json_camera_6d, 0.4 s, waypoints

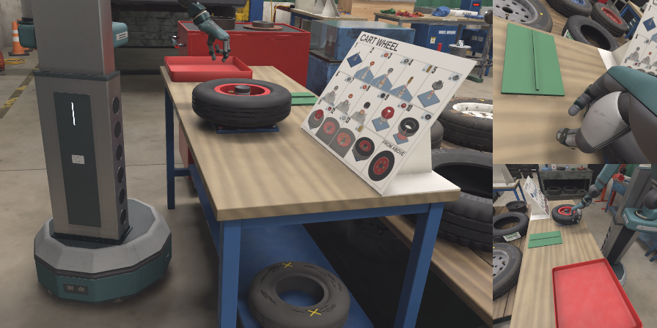R -101 -392 1685, -3 84 53, 91 24 -33, 12, tips 15 27 124, 15 66 125, 6 44 74. Base. Camera 1261, 5 -92 -39
{"arm": {"position": [-0.101, -0.392, 1.685], "rotation": [0.403, -0.479, 0.780, 0.915, 0.240, -0.325], "gripper": 0.012, "thumb": [0.015, 0.027, 0.124], "index": [0.015, 0.066, 0.125], "middle": [0.006, 0.044, 0.074]}, "base": [0.000, 0.000, 0.000]}

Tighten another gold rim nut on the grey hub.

{"arm": {"position": [-0.101, -0.391, 1.685], "rotation": [0.402, -0.480, 0.779, 0.915, 0.240, -0.324], "gripper": 0.013, "thumb": [0.015, 0.027, 0.124], "index": [0.015, 0.066, 0.125], "middle": [0.006, 0.044, 0.074]}, "base": [0.045, -0.005, -0.229]}
